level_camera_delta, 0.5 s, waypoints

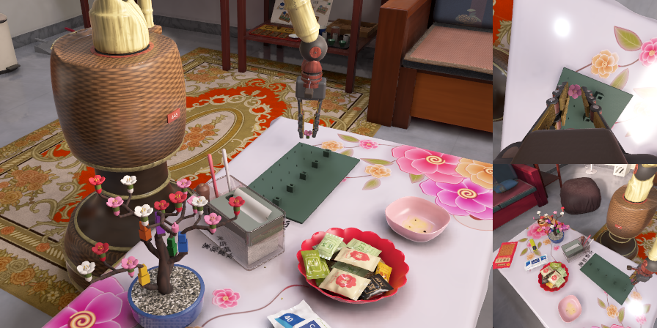R 193 777 1511, -1 100 0, 99 1 -15, 27. Base. Camera 855, -1 51 86, 100 1 0

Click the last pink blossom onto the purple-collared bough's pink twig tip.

R436415337500500500497 B500500500
